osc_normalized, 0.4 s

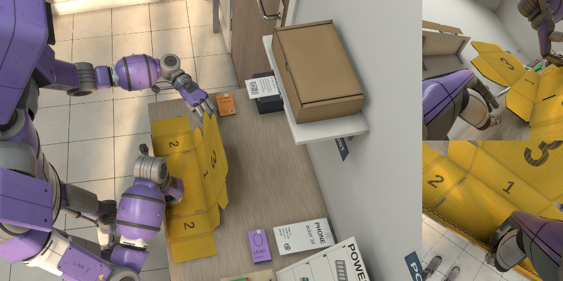R 308 -33 18, -46 1 -89, 89 0 -46, 4, tips 15 38 122, 21 56 124, 4 57 122, -12 58 122. L 482 178 46, 33 -63 -70, -32 63 -71, 10, tips 15 -34 125, 21 -59 126, 4 -60 125, -13 -60 122. Base. Camera 392 -522 1214, 7 47 -88, 98 -18 -2

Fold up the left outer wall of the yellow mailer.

[0.000, 0.000, 0.000, 0.003, -0.002, -0.005, 0.74, -0.005, -0.024, 0.005, 0.001, 0.012, 0.001, 0.000, 0.006, 0.003, 0.000, 0.000, 0.000, -0.273, -0.100, -0.025, 0.001, 0.001, 0.103, 0.78, 0.000, 0.000, 0.000, 0.000, 0.000, 0.000, 0.000, 0.000, 0.000, 0.000, 0.000, 0.000, 0.000, 0.000, 0.000]
